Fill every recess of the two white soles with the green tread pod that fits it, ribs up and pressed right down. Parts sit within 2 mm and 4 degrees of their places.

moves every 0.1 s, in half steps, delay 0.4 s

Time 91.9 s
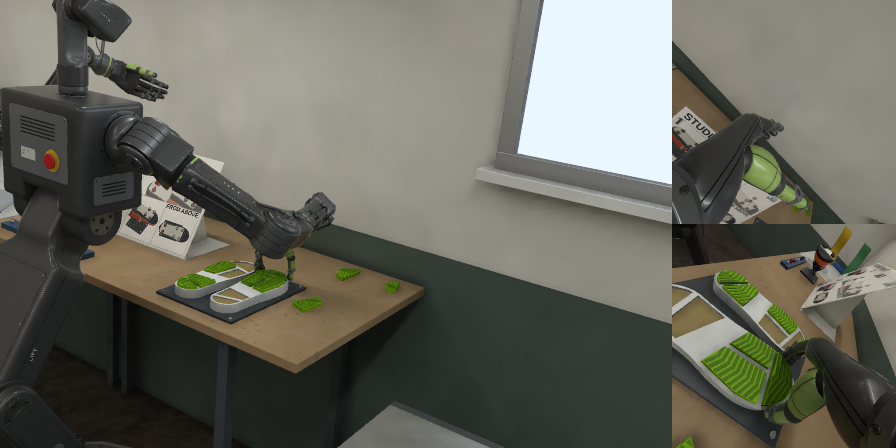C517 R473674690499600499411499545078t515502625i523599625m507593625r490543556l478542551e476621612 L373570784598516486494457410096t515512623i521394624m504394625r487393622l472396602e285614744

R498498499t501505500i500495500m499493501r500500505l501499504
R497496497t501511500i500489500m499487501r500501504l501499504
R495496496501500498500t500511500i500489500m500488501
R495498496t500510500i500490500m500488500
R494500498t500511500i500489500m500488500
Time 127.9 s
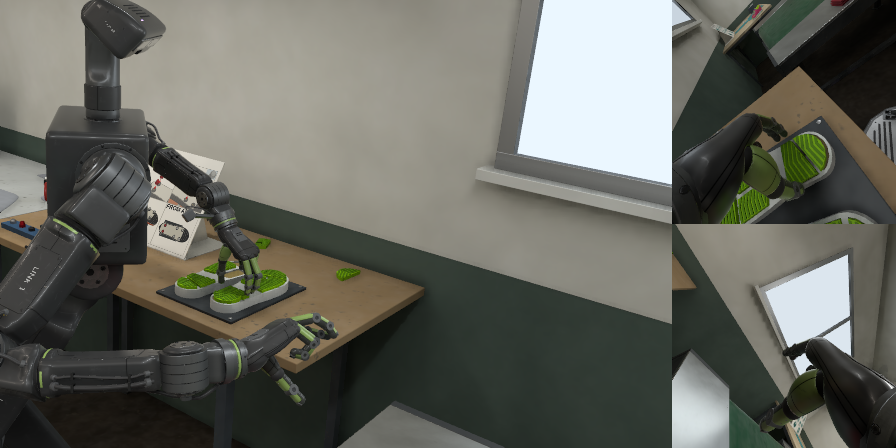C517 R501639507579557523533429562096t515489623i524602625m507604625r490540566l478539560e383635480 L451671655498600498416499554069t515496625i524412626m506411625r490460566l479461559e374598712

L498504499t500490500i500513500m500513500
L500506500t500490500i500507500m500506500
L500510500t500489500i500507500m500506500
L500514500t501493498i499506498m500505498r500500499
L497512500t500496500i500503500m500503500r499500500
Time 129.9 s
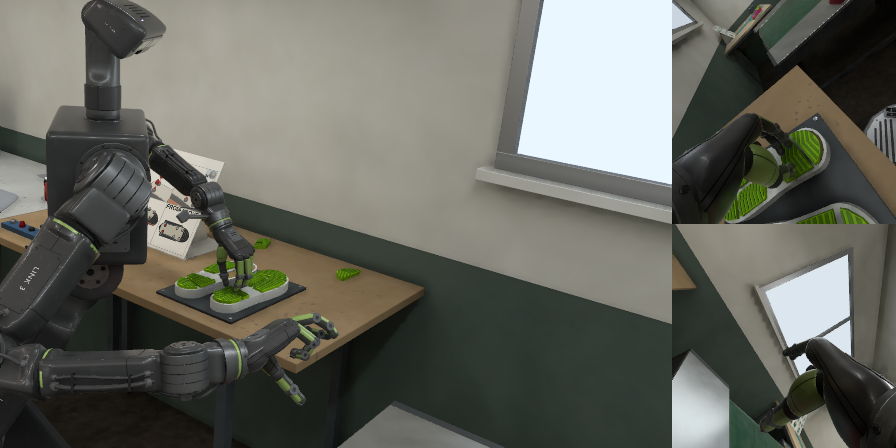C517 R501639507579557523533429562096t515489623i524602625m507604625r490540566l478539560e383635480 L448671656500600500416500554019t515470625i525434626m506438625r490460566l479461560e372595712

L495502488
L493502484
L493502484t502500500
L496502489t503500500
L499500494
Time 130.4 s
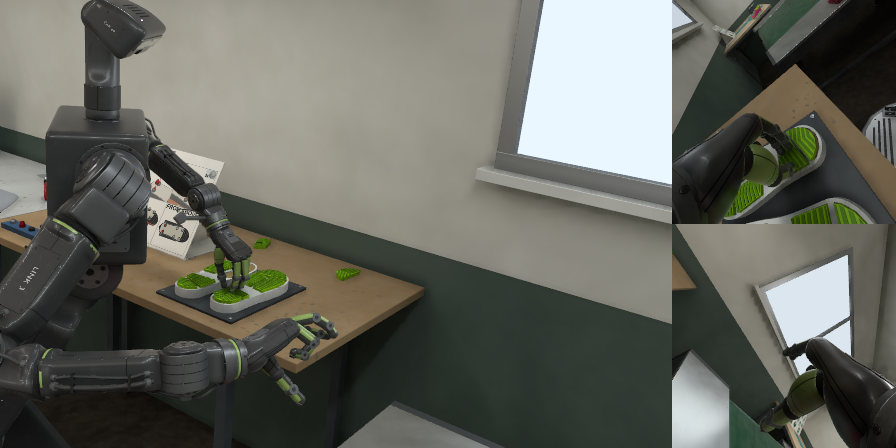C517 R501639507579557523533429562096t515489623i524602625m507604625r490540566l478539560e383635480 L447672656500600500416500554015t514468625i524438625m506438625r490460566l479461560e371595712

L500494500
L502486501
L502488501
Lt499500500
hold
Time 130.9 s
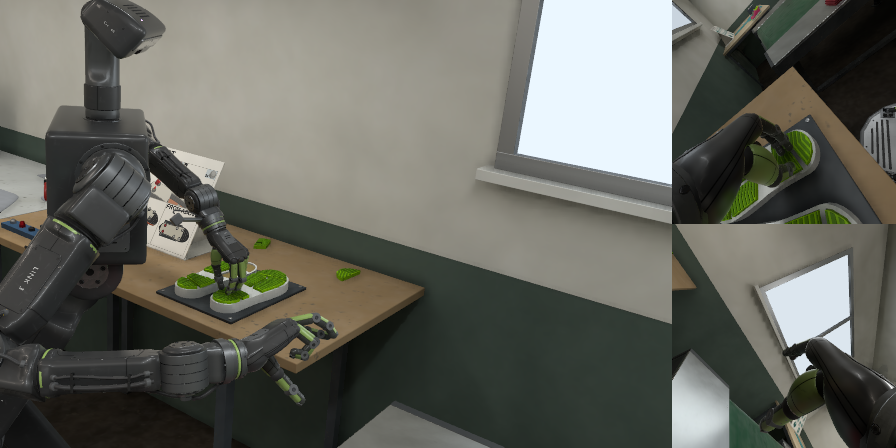C517 R501639506579557523533429562096t515489623i524602625m507604625r490540566l478539560e383635480 L446672653500600500416500554014t515468624i524439625m506438625r490460566l479461560e372596712

hold
L501496493t500495500i500505500m500505500
L501494483
L501496477t500495500i500505500m500505500
L501500477t500493498i500503499m500503499r500500499
L501500480501500498500t500499500i500501500m500501500r500499500
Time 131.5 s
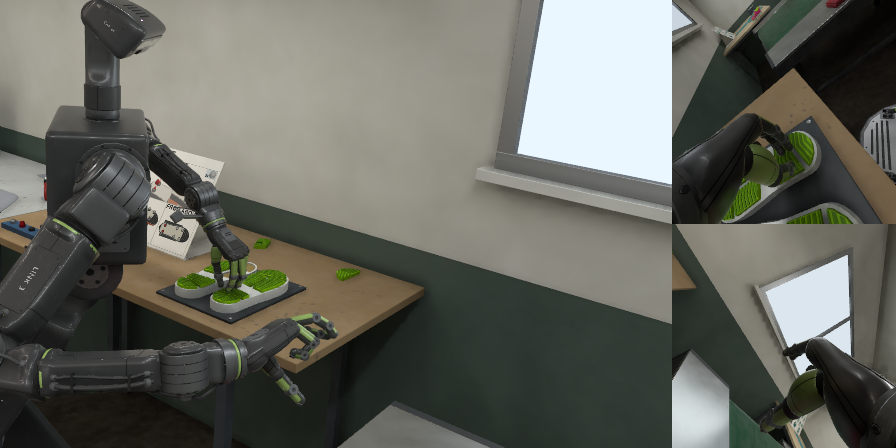C517 R501639506579557523533429562096t515489623i524602625m507604625r490540566l478539560e383635480 L446671653500600500416500554014t515468625i524439625m506438625r490460566l479461560e371595712

L500500482r500499500
L500504487r500500501
L501506493e507504501
L500510497
L500512500
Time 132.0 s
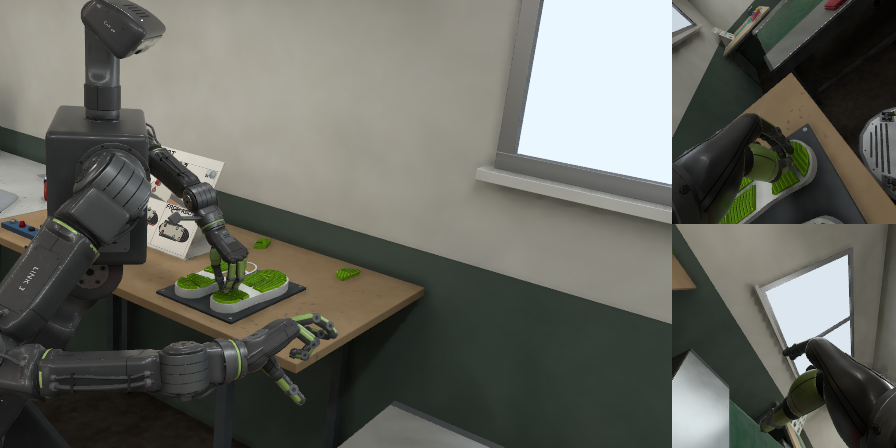C517 R501639506579557523533429562096t515489623i524602625m507604625r490540566l478539560e383635480 L446670648500600500416500554001t515460624i524445625m506444625r490460566l479461560e373599711

L500512500
L500510500
hold
hold
hold
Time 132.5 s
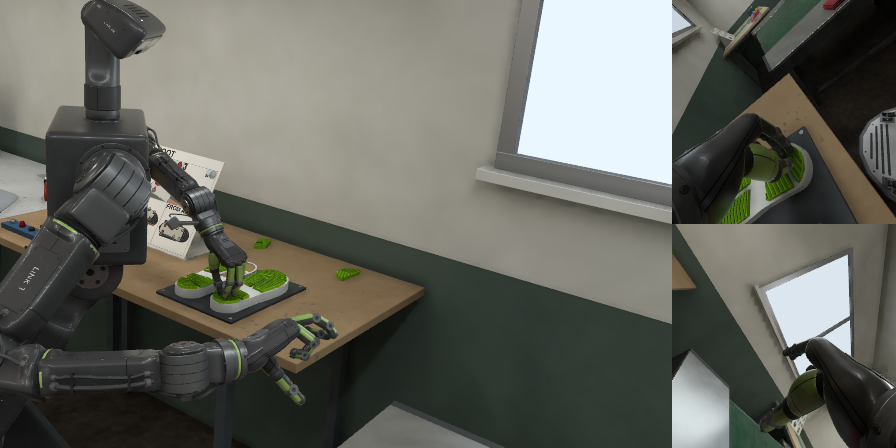C517 R501639506579557523533429562096t515489623i524602625m507604625r490540566l478539560e383635480 L445672646501600500416500554003t515462625i524444626m506444625r490460567l479461560e374601711

L501492506500498500500t501513500i501487500m500489500
L501476514500490500500t501525499i502472499m500477500
L505470541500460500500t500536499i500470500m500472501
L507476573500430500500t500531500i499470500m500472501
L507486602498418499500i498483500m500479500
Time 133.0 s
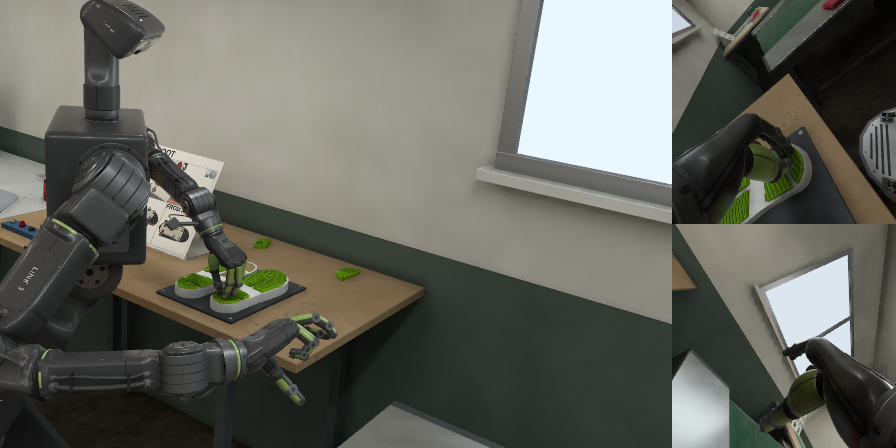C517 R501639506579557523533429562096t515489623i524602625m507604625r490540566l478539560e383635480 L445672646500600500416500554003t515462624i524444626m506444625r490460567l479461560e374601711

L510494620498418499500m500488499
L511494621500422500500i500498500
L511490615500424500500
L511490613500426500500
L509490614500430500500
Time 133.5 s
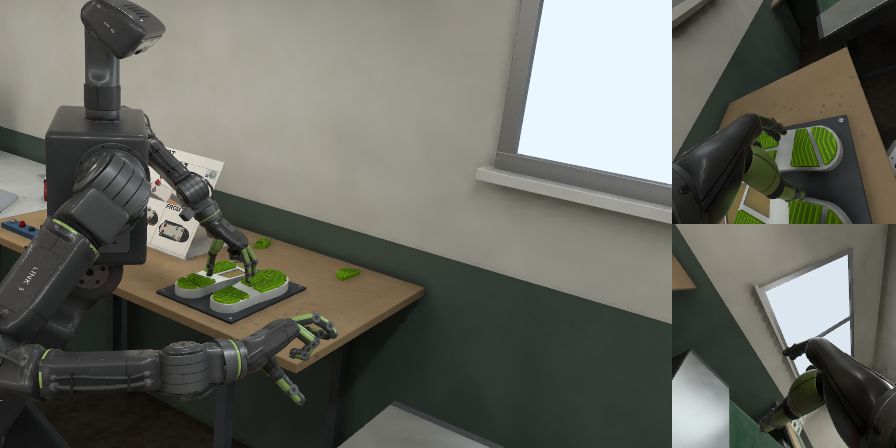C517 R501639506579557523533429562096t515489623i524602625m507604625r490540566l478539560e383635480 L447667665500600500400500504084t515503625i523404626m507405626r490460567l479461560e369591712

L509492614500434500500
L511496613500440500500
L511498613500444500500
L511500615500448500500
L511504615500452500500
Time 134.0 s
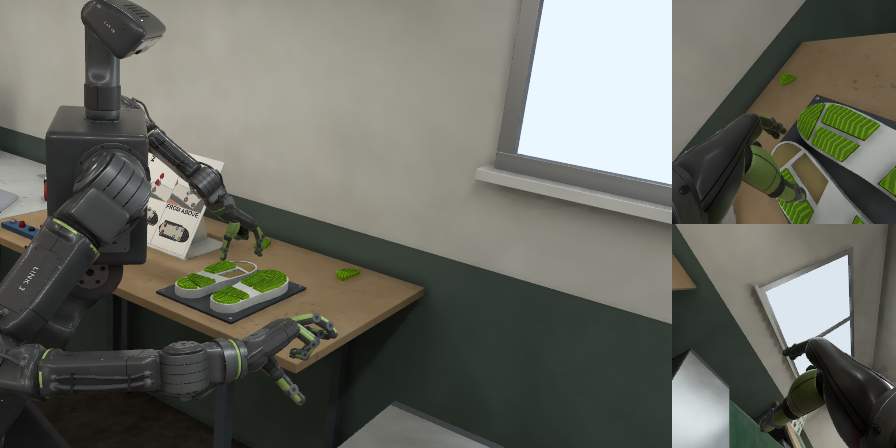C517 R501639507579557523533429562096t515489623i524602625m507604625r490540566l478539560e383635480 L450665697500600500421500438087t515504625i524402626m507402625r490460567l479461560e367584712

L511504613502458501500
L511506613502464501500
L509510614500468500500
L509510614501472498500e541540498
L510512610503476500500e549538497
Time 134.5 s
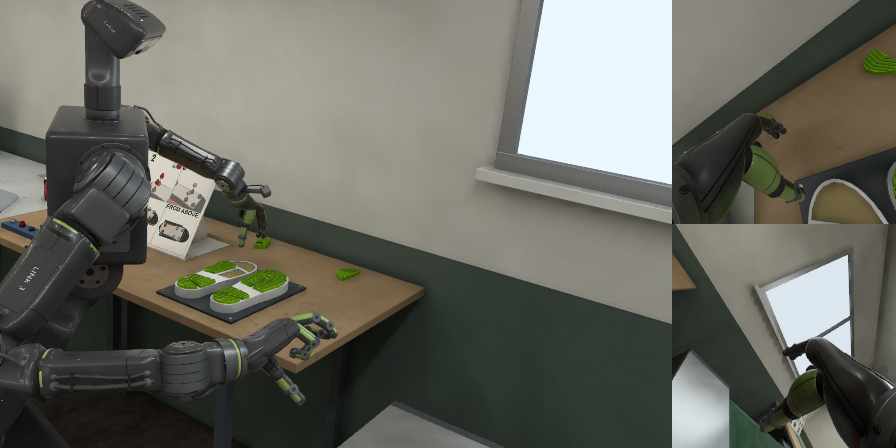C517 R501639507579557523533429562096t515489623i524602625m507604625r490540566l478539560e383635480 L453665729500600499461500408087t515504625i524402626m507402625r490460567l479461560e370590712

L509510593503484500500
L508508574503490500500
L508504550503494500500
L504502529
L503498513503500500500
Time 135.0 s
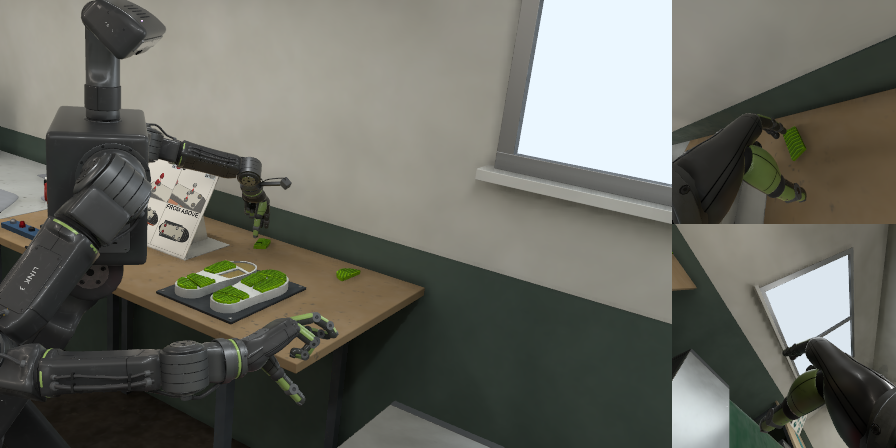C517 R501639507579557523533429562096t515489623i524602625m507604625r490540566l478539560e383635480 L456669761500600499488499401087t515504625i524402626m507402625r490460567l479461560e380601711

hold
hold
hold
hold
hold
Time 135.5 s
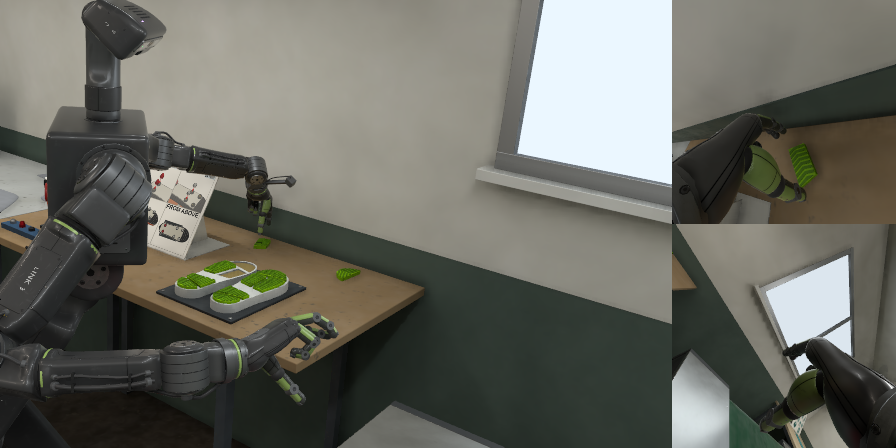C517 R501639507579557523533429562096t515489623i524602625m507604625r490540566l478539560e383635480 L457670771501600500493500400087t515504625i524402626m507402625r490460567l479461560e388606710

hold
L498498499
hold
L500496497
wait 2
L501524498499498502500
L503548500500496503500
L504554498502496501500
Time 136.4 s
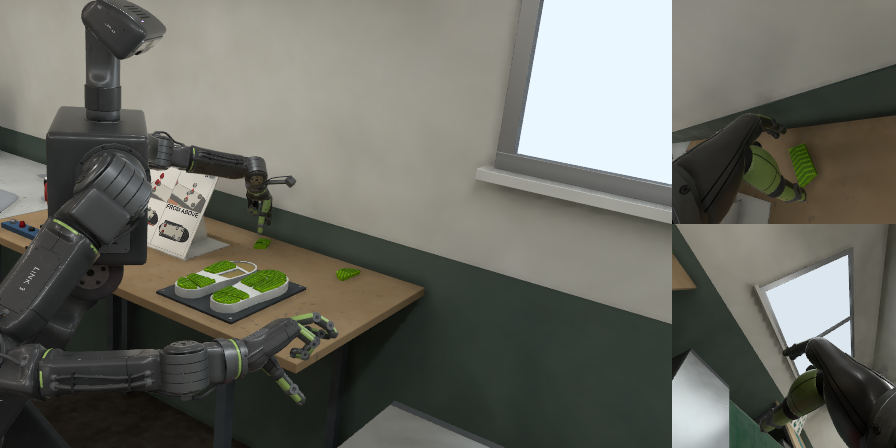C517 R501639507579557523533429562096t515489623i524602625m507604625r490540566l478539560e383635480 L457670771501600500492500400087t515504625i524402626m507402625r490460567l479461560e388606710

L501544498
L500532497
L498520499500500500500
hold
hold
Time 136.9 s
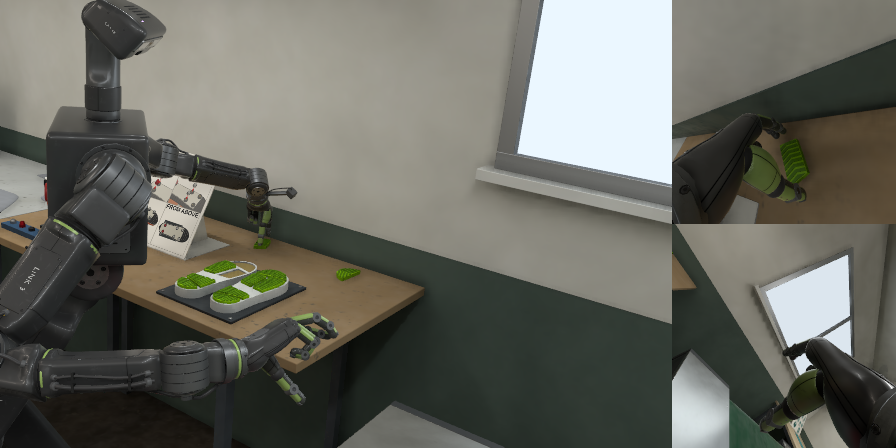C517 R501639507579557523533429562096t515489623i524602625m507604625r490540566l478539560e383635480 L457679771500600500495500400087t515504625i524402626m507402625r490460567l479461560e391610709

L500504497
hold
Lt500495500i500504500m500506501
L500500497t500489500i500510500m500512501
L500496497i500510499m500512500
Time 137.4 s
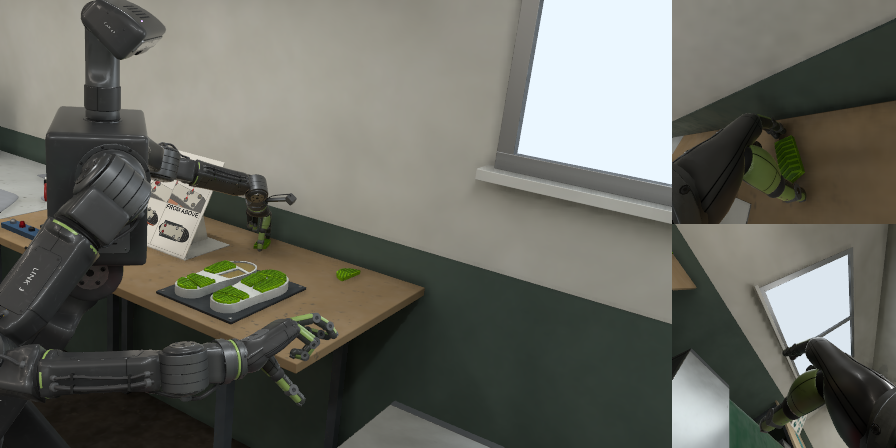C517 R501639506579557523533429562096t515489623i524602625m507604625r490540566l478539560e383635480 L457683771500600501495501400087t515504625i524402626m507403625r490460567l479461560e393612707

L500496497t500490500i500509500m499512500
L501496498t500499500i500499500m500501500r500500499
L501494498t500492500i500501500m500503499r500500498l500499499
L501490498t500485500i500504500m500506499r500500497l501500497
L500474500t500484499i499506500m500508499r500500497l501500497
L498456499t500483499i499507500m500512499r500500497l501500497
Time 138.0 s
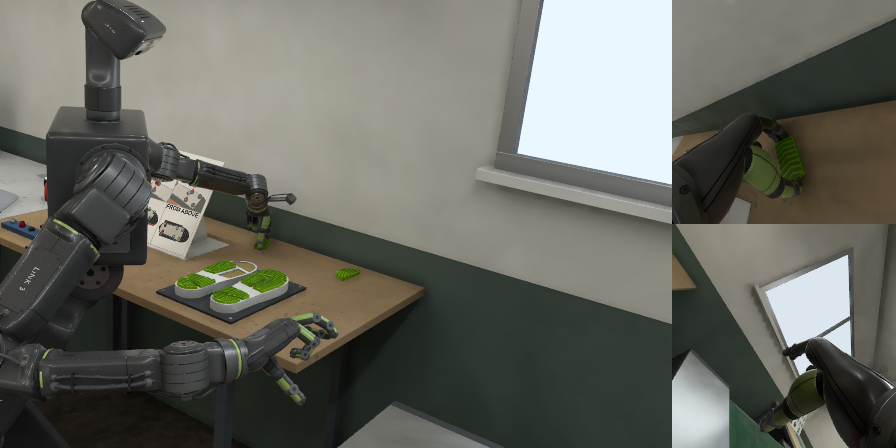C517 R501639507579557523533429562096t515489623i524602625m507604625r490540566l478539560e383635480 L457682771500600500495500400066t516494625i524414625m507413625r490460567l479461560e392612708

L498444499i499507500r500500497l501500497
L500442497t500484498r500500497
L500462497r500500497l500500498
hold
Lr500499497l500499498
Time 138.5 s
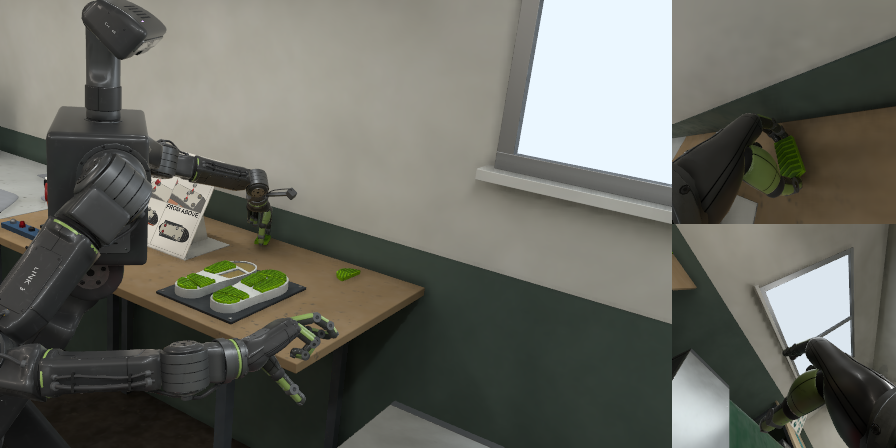C517 R501639507579557523533429562096t515489623i524602625m507604625r490540566l478539560e383635480 L457677771500600500495500400062t516491625i523415626m507412625r490460563l479461556e391610709

L500498500
L501496496500502500500
L496492476500506500500r499499499l500499499
L493488452500510500500
L489484426500514500500
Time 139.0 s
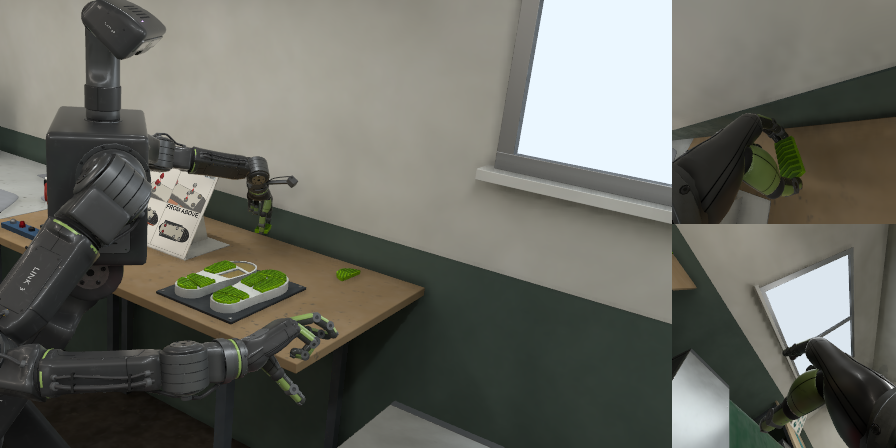C517 R501639507579557523533429562096t515489623i524602625m507604625r490540566l478539560e383635480 L457670771500600500495500400062t516491624i523415626m507413625r491460559l479461553e389607710

L487480403500518500500r500499499l500499499
L485480386500522500500
L485484381499524502500
L483490377497526500500
L484494378497526500500
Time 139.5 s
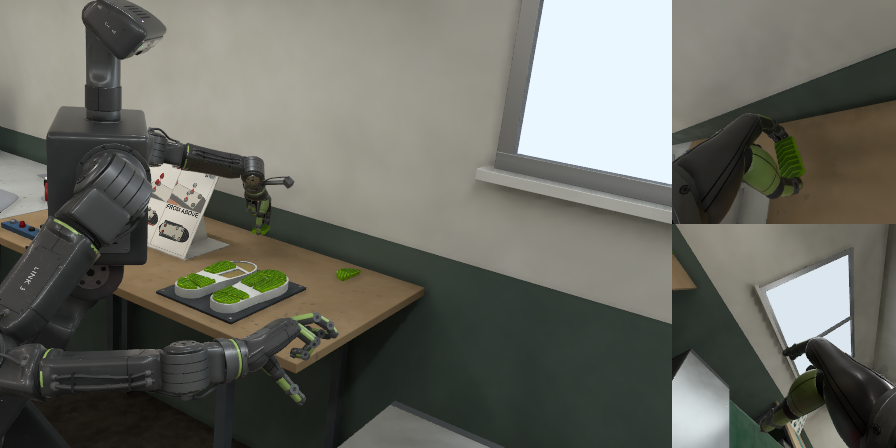C517 R501639507579557523533429562096t515489623i524602625m507604625r490540566l478539560e383635480 L456668761500600500488500401062t516491624i523415626m507413625r490459557l479459552e382603711

L484500378499526502500
L486508376499526502500
L484514378499526502500
L486518382498524499500
L488518399498520499500
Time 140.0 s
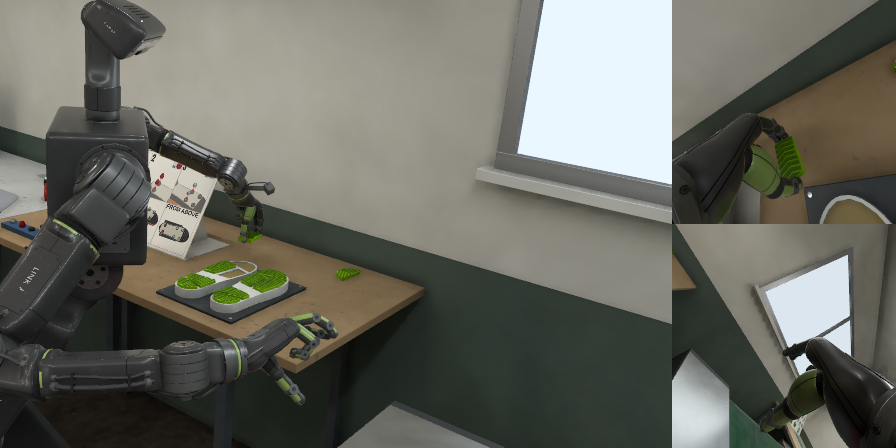C517 R501639507579557523533429562096t515489623i524602625m507604625r490540566l478539560e383635480 L451664729500600501465501406062t515491624i523415626m507413625r490458556l478458551e370590712

L491514420499516502500e513524500
L495510446499512502500e511518499
L498504467500508500500
L497504485
hold
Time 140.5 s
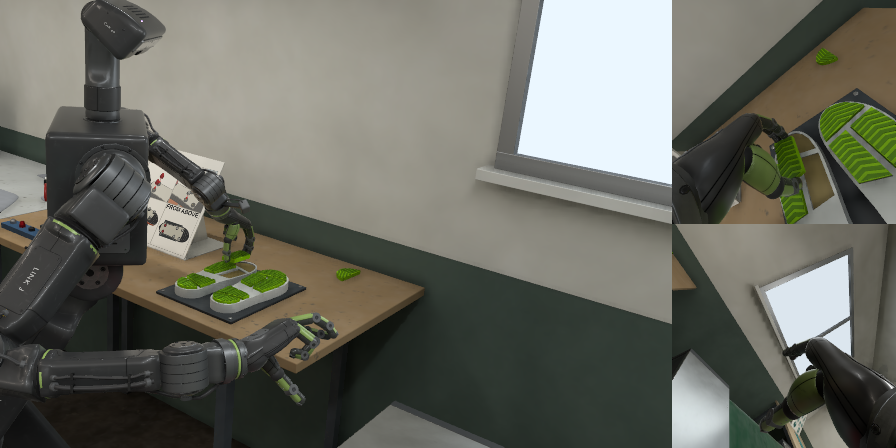C517 R501639507579557523533429562096t515489623i524602625m507604625r490540566l478539560e383635480 L446668697501600500445501417062t515491624i523415626m507413625r490458556l478458551e370593712

hold
hold
hold
hold
L502500501
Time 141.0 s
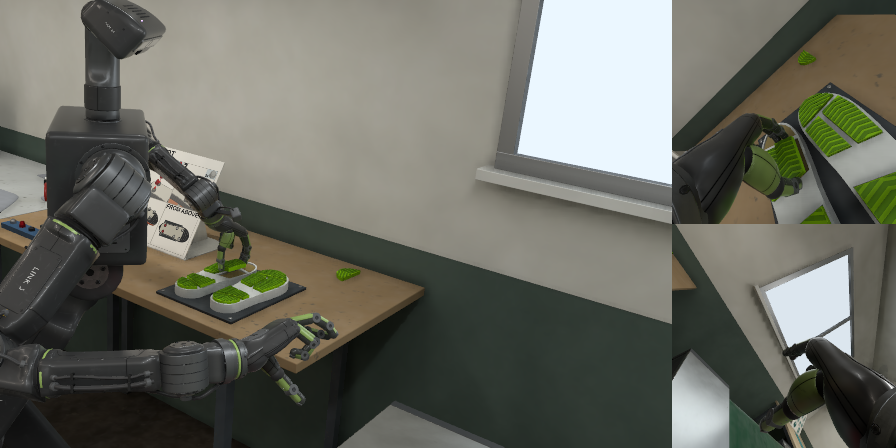C517 R501639507579557523533429562096t515489623i524602625m507604625r490540566l478539560e383635480 L445670688500600500440500420062t515491624i523415626m507413625r490458556l478458551e371596711

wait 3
L506510499498502499500
L509520502
L505518504
L501512506
L501510506
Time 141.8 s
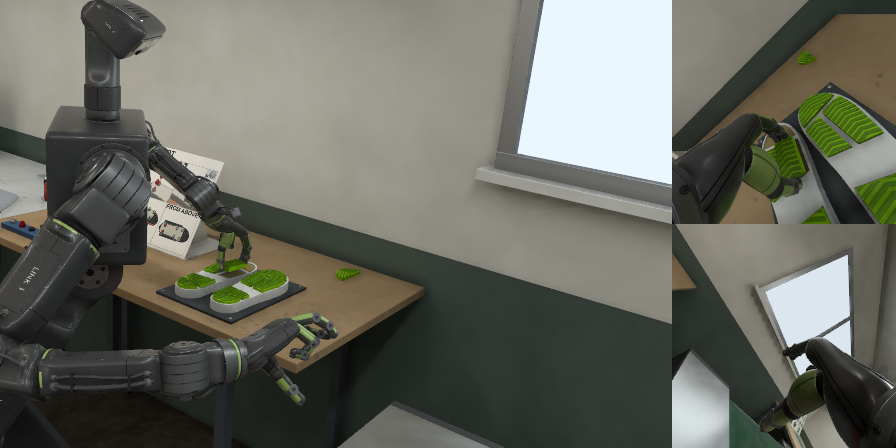C517 R501639507579557523533429562096t515489623i524602625m507604625r490540566l478539560e383635480 L445670688501600500440500420062t515491624i523415626m507413625r490458556l478458551e371596711

L501508506t499483499i500506500r500499499
L500506503
L500506500
L500506500
hold
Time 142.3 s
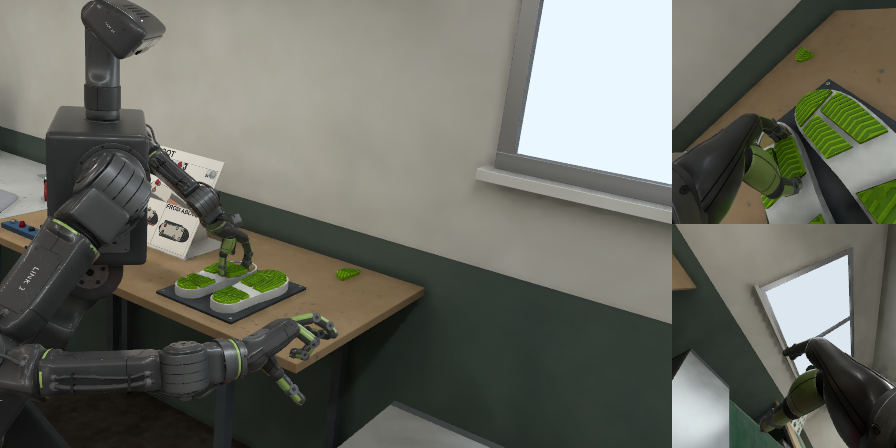C517 R501639507579557523533429562096t515489623i524602625m507604625r490540566l478539560e383635480 L446674690501600499439500421062t515491624i523415626m507413625r490458556l478458551e372598711

hold
L500504500t500491500i500503500m500505500
Lt500499500i500499500m500500501
L500502500t500502500i500498500m500498500
L500498500t500504500i500495500m500495500
L499484502t500505500i500494500m500493500r500501502l500501501
L500472500t500505500i500495500m500494500r500502506l500502505
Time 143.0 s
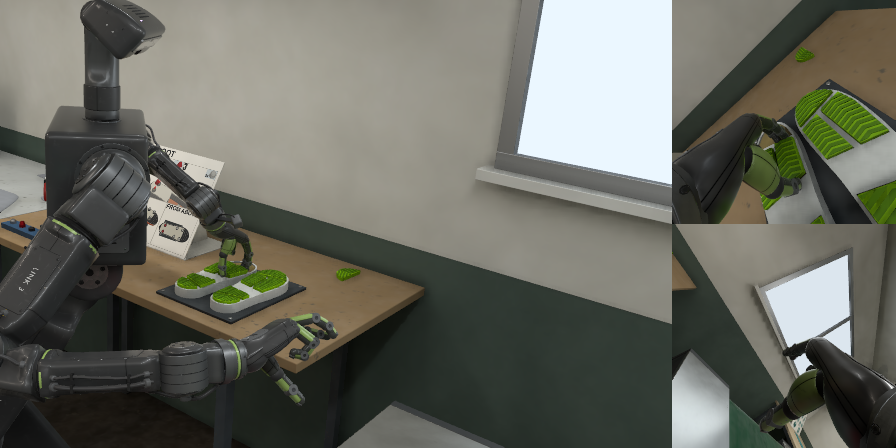C517 R501639506579557523533429562096t515489623i524602625m507604625r490540566l478539560e383635480 L446675690501600500439501421062t515492624i524416626m507414625r490457556l478458551e372598711

L500478500t500503500m500498500r500501504l500501504
Lt500501500i500498500m500501500r500503504l501502504
Lr500501505l501501504
Ll501501504
Lt501495500i500503500m500506500r500499504l500500503
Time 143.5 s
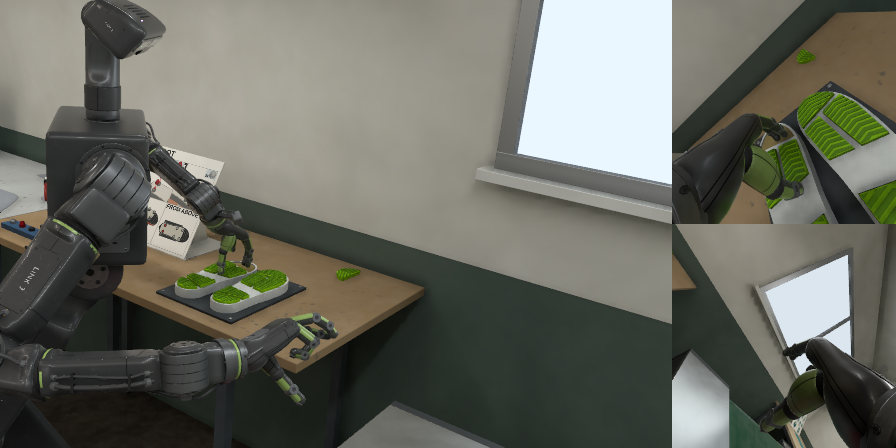C517 R501639507579557523533429562096t515489623i524602625m507604625r490540566l478539560e383635480 L446672690501600500439500421075t515498625i524410626m507407625r490458558l478459552e371596711

L501498498t501489500i500509500m500512500
Lt500489500i500510500m500512500
L503498497t500489500i500509500m500512500
L503498497502500501500t500490500i500510500m500512500
L500500497t500490500i500511500m500512500
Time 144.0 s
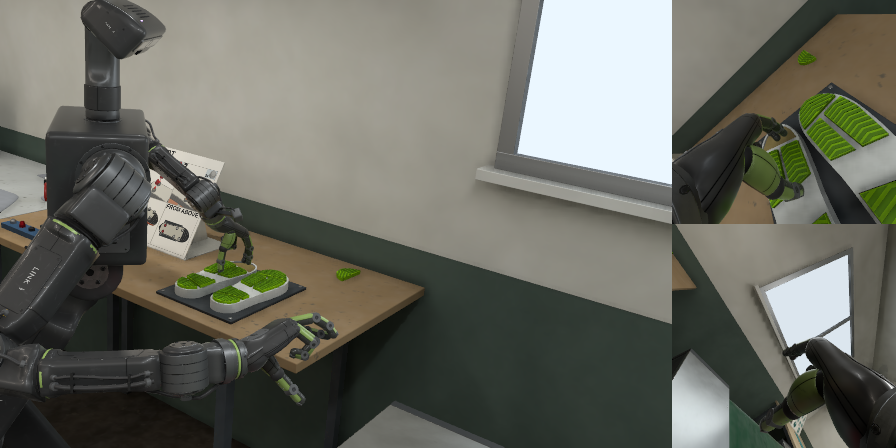C517 R501639507579557523533429562096t515489623i524602625m507604625r490540566l478539560e383635480 L446671690501600499439500421074t515498625i524408626m507409625r490460565l479461559e371596712

Lt500491500i500512500m500505500
L500504500t500496500i500507500m500504500
L500506500t500496500i500504500
L500510500t500499499i500502499
L500514500t500494499i500504499m500503499r500500499l500500499
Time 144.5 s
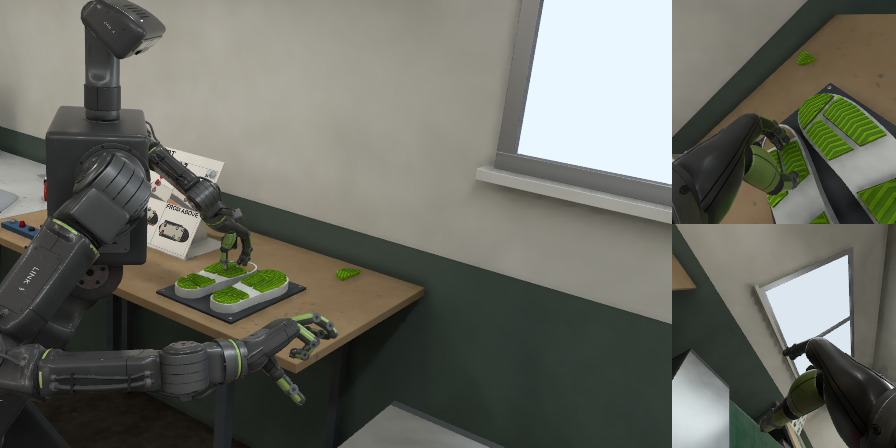C517 R501639507579557523533429562096t515489623i524602625m507604625r490540566l478539560e383635480 L446671689500600500439500421039t515481625i524425626m507429626r490460566l479461559e371597711

L500512500t500498500i500500499m499500500r499500500l501500500
L500512500t500500501
Lt500499500i500498500m500498500l500500501
hold
Lt501499500
